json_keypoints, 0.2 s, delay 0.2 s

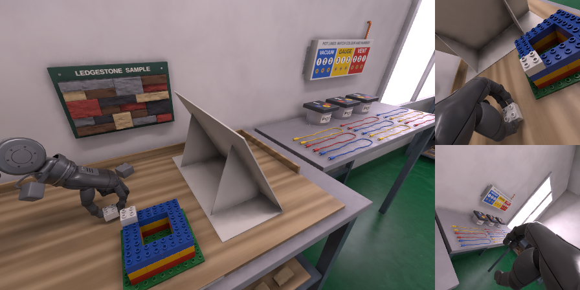R 452 -370 361, 49 -18 -85, 80 -30 52, 50, tips 15 15 124, 24 80 126, 6 80 125, -10 40 66, -21 39 60. L 515 298 48, 0 0 -100, -61 79 -1, 27, tips 15 -24 125, 23 -66 126, 6 -67 125, -10 -41 65, -21 -39 59. Base. Camera 174 4 427, 88 4 -48, 4 -100 -1
{"right": {"points": [393.4, -348.7, 463.5, 423.8, -359.7, 342.7, 480.0, -380.7, 379.1], "thumb": [15.2, 14.5, 124.5], "index": [24.1, 79.8, 125.8], "middle": [6.1, 79.7, 125.5], "ring": [-10.2, 40.4, 65.9], "little": [-21.1, 38.7, 60.0]}, "left": {"points": [514.7, 298.0, 168.0, 500.4, 316.2, 47.9, 529.5, 278.8, 48.1], "thumb": [15.1, -23.9, 124.6], "index": [23.5, -66.0, 125.5], "middle": [6.0, -66.5, 125.0], "ring": [-9.9, -40.8, 64.6], "little": [-21.1, -39.2, 58.6]}, "base": [0.0, 0.0, 0.000]}

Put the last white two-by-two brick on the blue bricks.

{"right": {"points": [393.4, -348.9, 463.4, 423.7, -359.8, 342.6, 480.0, -380.9, 379.1], "thumb": [15.2, 14.6, 124.5], "index": [24.1, 79.6, 125.8], "middle": [6.2, 80.5, 126.1], "ring": [-10.2, 40.5, 65.8], "little": [-20.8, 38.6, 60.1]}, "left": {"points": [505.8, 276.5, 266.5, 496.6, 288.7, 146.5, 515.2, 263.0, 146.6], "thumb": [17.0, -41.4, 119.9], "index": [22.6, -56.7, 123.4], "middle": [6.0, -59.6, 122.9], "ring": [-9.9, -40.8, 60.8], "little": [-20.9, -39.3, 54.8]}}
